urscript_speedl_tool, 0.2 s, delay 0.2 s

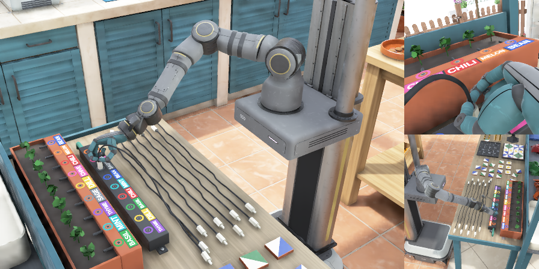R -300 783 1056, -21 56 -80, -97 -2 24, 0, tips 17 30 88, 17 45 89, 6 38 53. Base. Camera 841, 0 54 84, 100 0 0

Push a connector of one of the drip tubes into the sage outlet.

speedl(in_tool([0.021, 0.006, -0.095, 0.02, -0.01, -0.01]), a=5)
rq_move(211)
set_thumb([-0.004, -0.045, 0.011])
set_index([-0.005, 0.056, 0.013])
set_middle([-0.003, 0.002, 0.007])
set_base([0.000, 0.000, 0.00])
